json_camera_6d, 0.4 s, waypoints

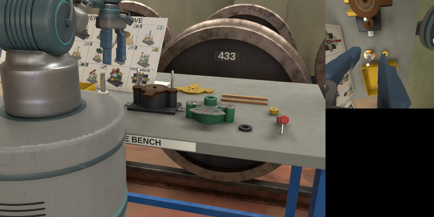R -176 -155 1169, -6 96 26, -60 17 -78, 48. Camera 1251, 1 -94 -33
{"arm": {"position": [-0.176, -0.155, 1.169], "rotation": [0.795, 0.206, -0.570, -0.603, 0.171, -0.779], "gripper": 0.048}}

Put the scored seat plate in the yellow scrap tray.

{"arm": {"position": [-0.111, -0.130, 1.134], "rotation": [0.247, 0.325, -0.913, -0.968, 0.034, -0.249], "gripper": 0.048}}
